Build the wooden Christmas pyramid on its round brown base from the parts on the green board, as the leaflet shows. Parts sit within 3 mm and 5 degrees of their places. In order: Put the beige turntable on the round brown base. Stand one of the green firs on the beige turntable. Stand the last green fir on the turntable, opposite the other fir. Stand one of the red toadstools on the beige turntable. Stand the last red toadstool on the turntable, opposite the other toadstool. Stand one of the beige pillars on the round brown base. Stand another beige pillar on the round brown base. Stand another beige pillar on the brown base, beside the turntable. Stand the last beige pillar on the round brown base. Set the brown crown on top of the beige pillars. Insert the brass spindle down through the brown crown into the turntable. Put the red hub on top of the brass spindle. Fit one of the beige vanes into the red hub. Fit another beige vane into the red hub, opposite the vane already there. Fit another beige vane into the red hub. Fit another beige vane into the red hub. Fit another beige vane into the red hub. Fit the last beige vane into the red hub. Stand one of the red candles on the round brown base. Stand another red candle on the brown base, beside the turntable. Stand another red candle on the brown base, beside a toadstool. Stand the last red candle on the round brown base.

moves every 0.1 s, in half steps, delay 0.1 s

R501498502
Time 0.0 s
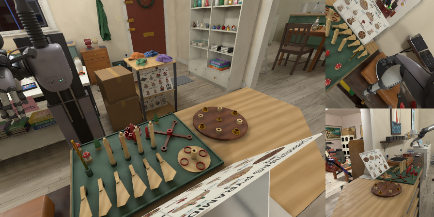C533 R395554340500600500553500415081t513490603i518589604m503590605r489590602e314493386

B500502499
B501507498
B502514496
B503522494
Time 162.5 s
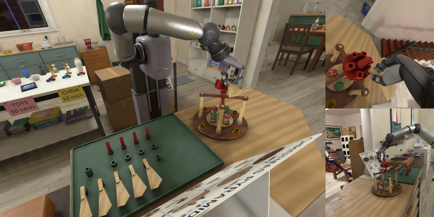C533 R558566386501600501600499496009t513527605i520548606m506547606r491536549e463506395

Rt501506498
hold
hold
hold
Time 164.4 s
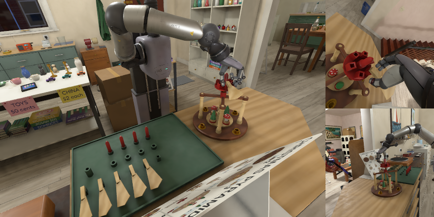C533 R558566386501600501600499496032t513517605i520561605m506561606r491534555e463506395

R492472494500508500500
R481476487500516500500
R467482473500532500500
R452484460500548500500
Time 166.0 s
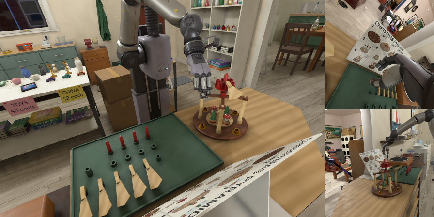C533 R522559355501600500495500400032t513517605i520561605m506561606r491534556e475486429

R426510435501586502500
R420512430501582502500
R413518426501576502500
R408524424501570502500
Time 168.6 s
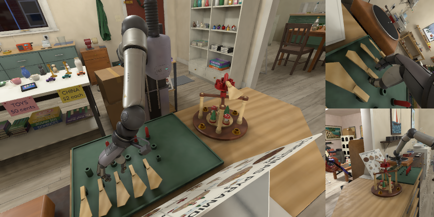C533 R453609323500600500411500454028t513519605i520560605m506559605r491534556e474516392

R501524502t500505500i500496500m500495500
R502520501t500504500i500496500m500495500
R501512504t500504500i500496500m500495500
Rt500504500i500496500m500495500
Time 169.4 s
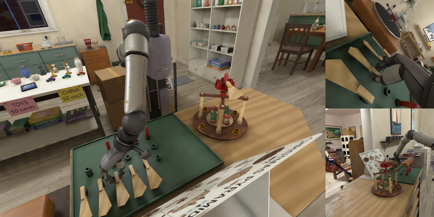C533 R453614323500600500411500454010t513528605i520550605m506550606r491534556e475519390

R502500499505500503500t500504499i499499500m500496499
R502498499507500504500t501508498i499499499m499495498r500500498
R502488499507500504500
R500474500t501508498i499497499r500500497
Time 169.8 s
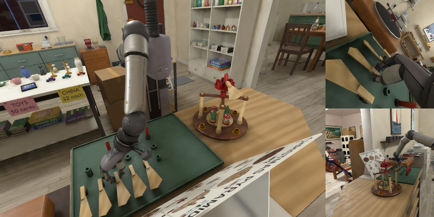C533 R453614323499600503411500454009t513528605i520550606m505549606r491534555e474519390

R501462502
R503458503r500500498
R515460502r500500498
R532462503500496500500
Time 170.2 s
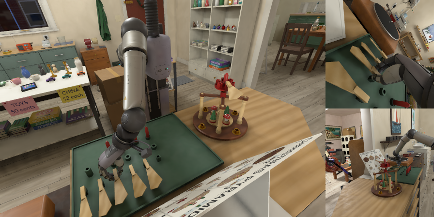C533 R453608323498600504411500454008t513528605i520550606m505549605r491534552e474516391

R561456502498492501500
R587448503498490501500r500501498
R612438505498486499500e531474532
R628430509498480499500e531474534
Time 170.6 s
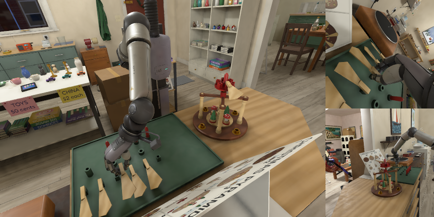C533 R464601323498600503413500450008t513528605i520550606m505549605r491535550e478512396

R636426515498476499500e533472540
R639426518498472499500e536476541
R637426525497468497500e532476543
R634426528497464497500e528474544
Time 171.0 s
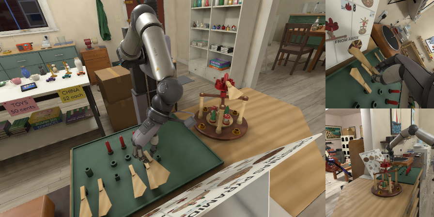C533 R488588325498600501421500438008t513528605i520550606m505549605r491535549e484507403

R628426536497460497500e520472546
R624428542497456497500
R616428550499450496500
R609430557499444496500
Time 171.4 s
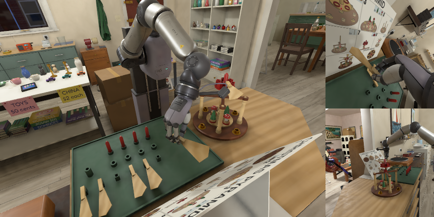C533 R510576331500600499439499421008t513528605i520550606m505549605r491535549e487502411

R599432564499440496500
R592434570499436496500
R582436575499432498500
R574438580499430498500
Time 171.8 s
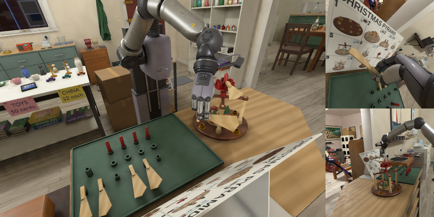C533 R528564342502600499471500404008t513528605i520550606m505549605r491535549e485495420

R566440586499428498500e443456526
R558442589501426498500e434460516
R551446593501424498500t499507498m501497500e428466505
R546450595501422498500
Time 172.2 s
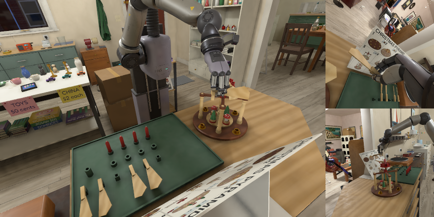C533 R539554356503600500515499401008t513528605i520550606m505549605r491535549e475488424

R542454598501422498500
R541458600501422498500
R538462603503422497500t501507498m499496498
R536468606502424499500
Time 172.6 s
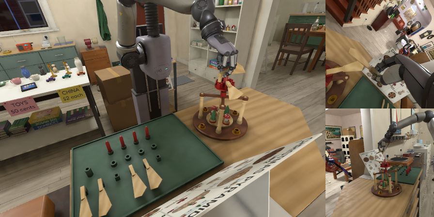C533 R547546373504600501559499419008t512529605i520549606m506550607r491535549e464485422

R535476608502424499500
R536488610502426499500
R537506608504430499500
R535526602504436501500
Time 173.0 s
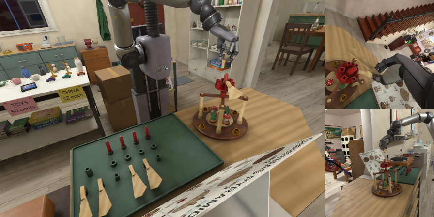C533 R553542392503600503588499453008t512529605i520550606m505549606r491535549e459487416

R531550582502444501500
R523566562502452499500e520536450
R516568539502462499500
R508558520502474499500
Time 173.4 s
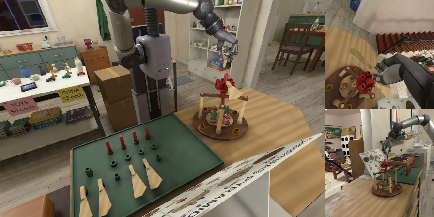C533 R558551406501600505599500485008t512529605i520550606m505549606r491535549e462493408

R503542510500482500500
R502528506500490500500
R501514504
R501506502
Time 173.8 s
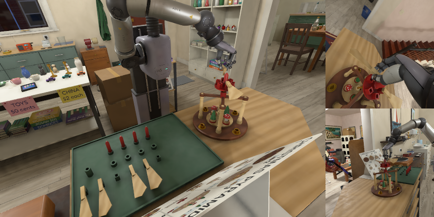C533 R559558408501600505600499495008t512529605i520550606m505549606r491535549e463496405

hold
hold
hold
hold
R499502498508498498500
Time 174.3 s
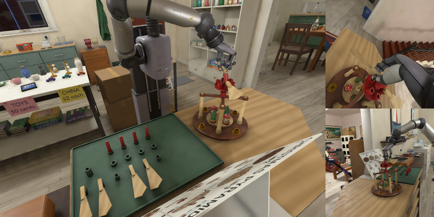C533 R559559408501600505600500496008t512529605i520550606m505549606r491535549e463496405

R499504496511498495500
R499508496511498495500
R498508499
R499510502
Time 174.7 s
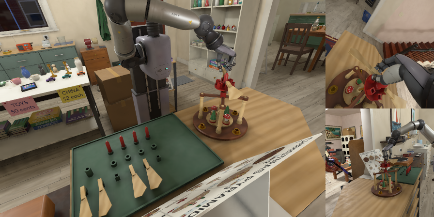C533 R558560407503599511600497497008t512529605i520550606m505549606r491535549e462499401

R501510502
hold
hold
hold
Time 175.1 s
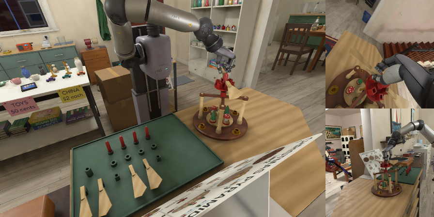C533 R558561407503599511600497497008t512529605i520550606m505549606r491535549e462499401

hold
R501506504498500501500
R501512504496502501500
R501520504496502499500
R501520504496504499500
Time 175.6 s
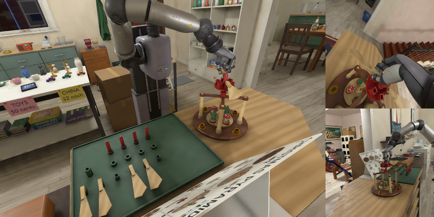C533 R559563407503599510600497496008t512529605i520550606m505549606r491535549e463498402

R501520504496502499500
R501514504496502501500
hold
R501504502
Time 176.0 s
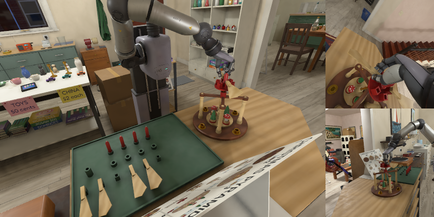C533 R559566408503600507600497495008t512529605i520550606m505549606r491535549e464497404

hold
hold
hold
hold
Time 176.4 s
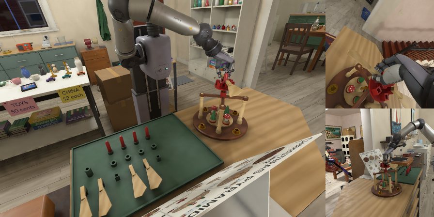C533 R559566408503600507600497495008t512529605i520550606m505549606r491535549e465497404

hold
R500502500
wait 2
Rt501503499i500498499m500498499
Rt499500500i500500501m500500501
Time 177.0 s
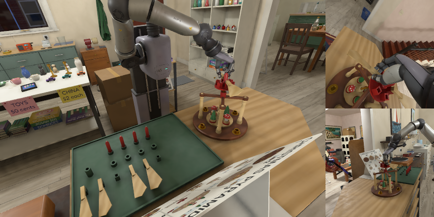C533 R559566408503600507600497495008t512528605i520549605m505549606r491535549e464497404

Rt500499500i500502500m500502500
Rt500497500i500503500m500503500
Rt500496499i500504499m500504499
Rt500493500i500508500m500508500r500499502
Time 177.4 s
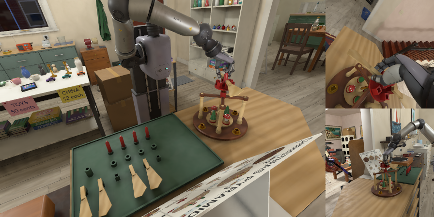C533 R559567408503600507600497495014t512526605i520552606m505552606r491535549e465497403

Rt500491500i500509500m500510500r500499504
Rm500507499r500499504
Rt500496500r500500504
hold
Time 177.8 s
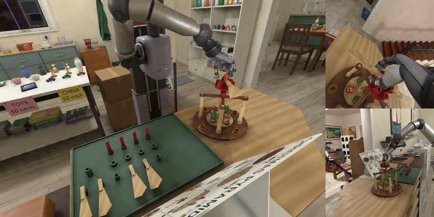C533 R559566408503600507600497495031t512518605i520561606m505561605r491534554e465497403

Rr500500502
hold
R501490502
R500472500
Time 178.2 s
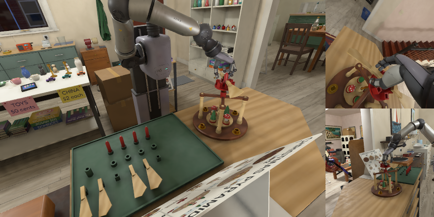C533 R559566408503600507600497495031t512517605i520561606m505561605r491534555e464497404

R495450491499498498500
R486432475499494498500
R472426448498488501500
R453432420498482501500
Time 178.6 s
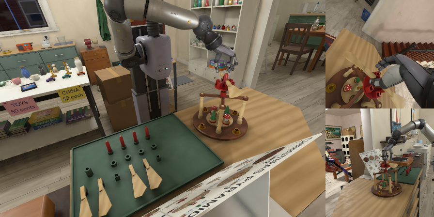C533 R557556404504600507600497498032t512517605i520561606m505561605r491534555e459498401

R435452396499476502500
R418476383500472500500e432568441
R408504382498470501500e431574446
R399530389498470501500
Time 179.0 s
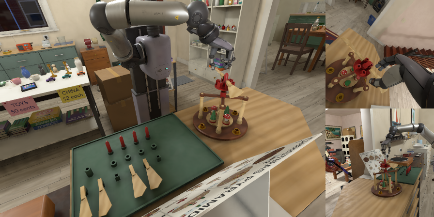C533 R544550385502600507599497513032t512517605i520561606m505561605r491534555e447508392

R396550398496472501500
R395564409496472501500
R395576417496474501500
R394584421494476502500
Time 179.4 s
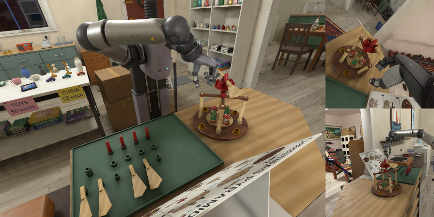C533 R525561367501600505595497530032t512517605i520561606m505561605r491534555e436520387

R394590426494480502500
R395594430494482502500e452560494
R395598432496484501500e457560496
R396600433496488501500e462556499
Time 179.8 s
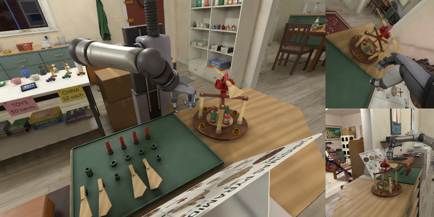C533 R506577354501600502591498541032t512517605i520561606m505561605r491534555e427530386

R397602435496490501500e469550501
R397604437496492501500e479550498
R404600439e487550498
R414592445
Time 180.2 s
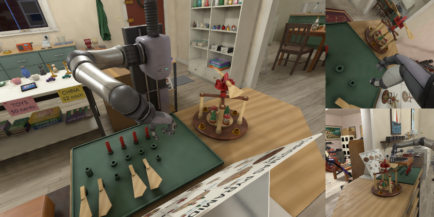C533 R488595343501600501589499546032t512517605i520561606m505561605r491534555e423539385

R432574456
R451556469
R467538481
R480526489
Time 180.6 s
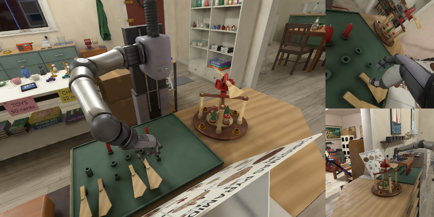C533 R478607336501600501589499546032t512517605i520561606m505561605r491534555e423545385

R490516495498500501500
hold
hold
hold
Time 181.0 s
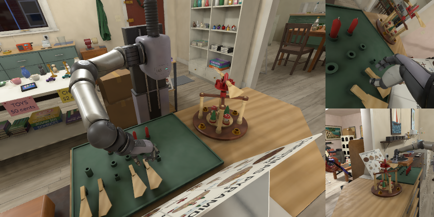C533 R476609335500600500589500546032t512517605i520561606m505561605r491534555e424546384

hold
hold
R501496502
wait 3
R502508501t501505500i500495500m500496500
R503520503t501506500i500494500
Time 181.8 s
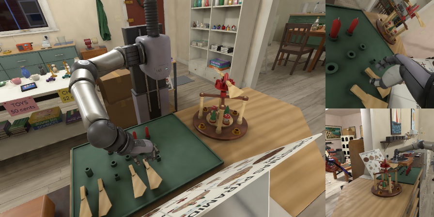C533 R476609335500600500589500546030t512518605i520560606m505561605r491534555e424546384

R501526504i500494500m500496500
R501524502t500505500i500494500m500496500
R501514502t500504500i500494500m500496500
Rt500504500i500494500m500496500
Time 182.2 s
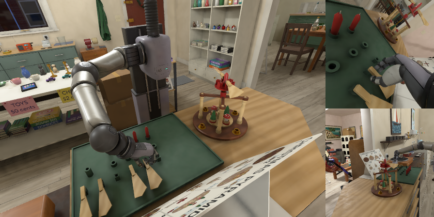C533 R476613335500600500589500546017t513524605i520553606m505555605r491534555e425547384

Rt500505500i500494500m500496501
Rt500505500i500494500m500496501
Rt500503500i500498499m500495500
R501498502501500502500t500500499m500494499
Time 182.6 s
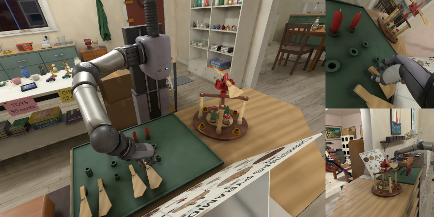C533 R477614335500600500589500546010t513527605i520549606m505550606r491534555e425548384

R500500500505500503500t500500499m500494499
R502498499508500506500t500506498i499495499m500499499
R502488499t500510498i499494499m500499499r500500498
R502474501
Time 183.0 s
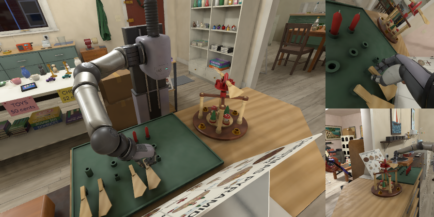C533 R477613335498600504589500546009t513527604i520548606m506549606r491534555e427548383

R502462501m500497498r500500497
R503458503t500507498
R513458509500498500500r500500498
R527458515500494500500t501508498m499497499r500500498
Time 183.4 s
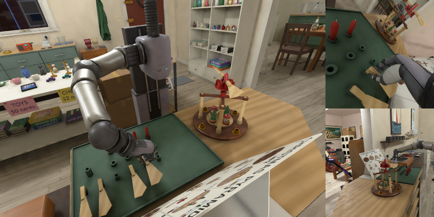C533 R477607335498600504589500546008t512528605i520548606m506549605r491534552e426545383

R551448524500488500500
R573436534500482500500
R591422545500476500500t502508498r500501499
R604412554500470500500
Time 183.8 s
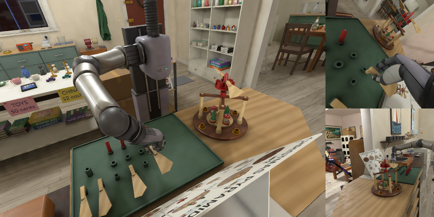C533 R488597340497600504584500554008t512528605i520548606m505549605r491534551e430540383

R607404557499466498500e555462494
R609402561498466499500e563462493
R605400562498466499500e568462496
R605400564498468499500
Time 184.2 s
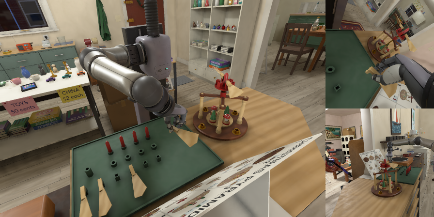C533 R507580350497600502572501570008t512528605i520548606m505549605r491535550e440533381

R605400568498472499500
R606402572498476499500
R607404576495480497500
R610410579495484497500
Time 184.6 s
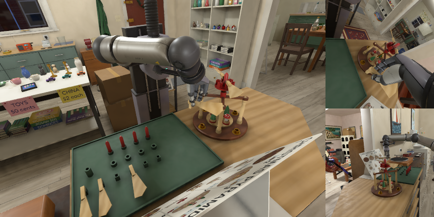C533 R525563361498600500560502580008t512528605i520548606m505549605r491535550e454525383

R614420586494488495500
R618434592497492497500
R623460594497494497500e594484534
R625484594497496497500e597498535
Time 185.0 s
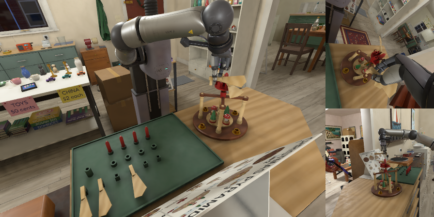C533 R545551376500600497555503584008t512528605i520548606m505549605r491535550e470519388

R616512584
R599528570
R574536551
R550534535
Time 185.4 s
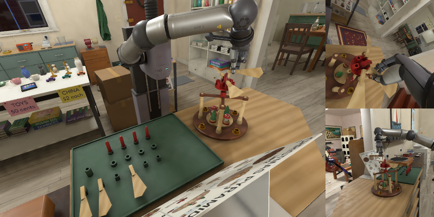C533 R564555389500600496554503584008t512528605i520548606m505549605r491535550e485521394

R529526520
R516518510
R508510506
hold
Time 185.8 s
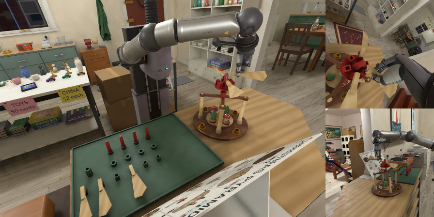C533 R568559391501600496554503584008t512528605i520548606m505549605r491535550e488523395

R501500502
hold
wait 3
Rt503508498r500500499
R499500502
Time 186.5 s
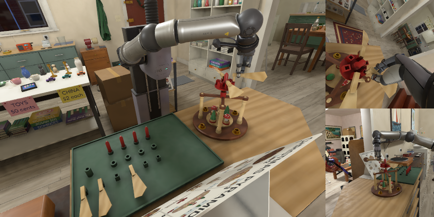C533 R568559391501600496554503584008t512528605i520548606m505549605r491535550e488523395

hold
hold
hold
R500500500503502503500
R500504500509504508500
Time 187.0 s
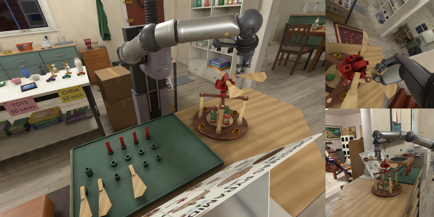C533 R568559391501600496554503584008t513528605i520548606m505549605r491535549e488523395

R500508500
R501510502
R501510502
R501508502
